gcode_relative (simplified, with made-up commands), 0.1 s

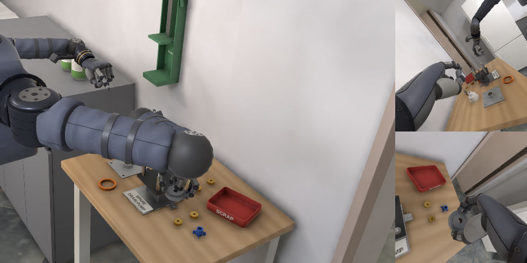R 419 -292 153, -2 -2 -100, 64 -77 0, 47, tips 15 17 124, 24 78 125, 6 80 125, -10 43 56, -22 42 51. L 501 223 201, 3 -64 -77, -3 77 -64, 0, tips 32 -78 95, 29 -109 121, 6 -40 64, -10 -38 59, -22 -37 55. Camera -303 -1082 958, 61 62 -50, 76 -64 12

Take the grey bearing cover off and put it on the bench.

T1 G91 G1 X-2.1 Y-5.1 Z-20.8 A-0.4 B-0.2 C-0.7 S32.5
